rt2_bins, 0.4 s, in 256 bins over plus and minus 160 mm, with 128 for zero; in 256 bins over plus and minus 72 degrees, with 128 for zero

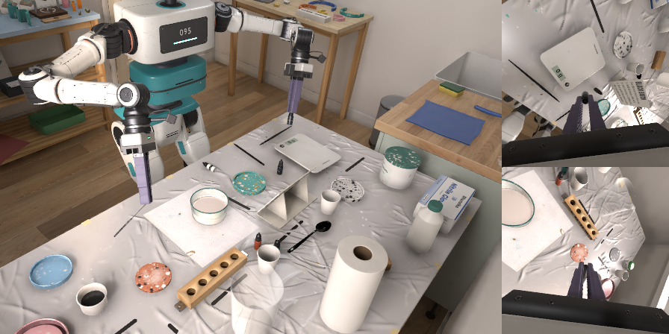R 578 -458 204, 46 -25 -85, 57 -65 50, 9. L 482 225 186, 25 -34 -91, 86 -34 37, 14. Base. Camera 1276 -854 903, -54 60 -60, 70 71 8

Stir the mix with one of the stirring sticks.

0 110 206 119 114 155 173 243 128 128 128 128 128 128 235 128 128 128
